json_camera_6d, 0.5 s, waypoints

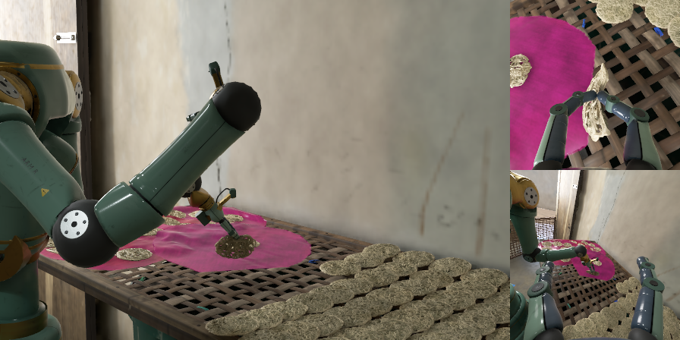R -56 -100 1006, -18 -10 98, 92 -37 13, 83, tips 0 -50 96, 0 49 97. L -43 145 1415, 61 69 39, 24 31 -92, 0, tips 0 8 93, 0 -3 94. Camera 1240, 2 -99 -17
{"right": {"position": [-0.056, -0.100, 1.006], "rotation": [-0.353, -0.922, -0.158, 0.918, -0.374, 0.132], "gripper": 0.083, "thumb": [0.000, -0.050, 0.096], "index": [0.000, 0.049, 0.097]}, "left": {"position": [-0.043, 0.145, 1.415], "rotation": [0.757, -0.653, -0.021, 0.242, 0.309, -0.920], "gripper": 0.000, "thumb": [0.000, 0.008, 0.093], "index": [0.000, -0.003, 0.094]}}

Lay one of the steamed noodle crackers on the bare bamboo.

{"right": {"position": [-0.056, -0.100, 1.005], "rotation": [-0.353, -0.922, -0.158, 0.918, -0.374, 0.131], "gripper": 0.083, "thumb": [0.000, -0.049, 0.096], "index": [0.000, 0.049, 0.097]}, "left": {"position": [-0.114, 0.186, 1.279], "rotation": [0.768, -0.561, -0.310, -0.163, 0.296, -0.941], "gripper": 0.001, "thumb": [0.000, -0.015, 0.076], "index": [0.000, 0.028, 0.062]}}
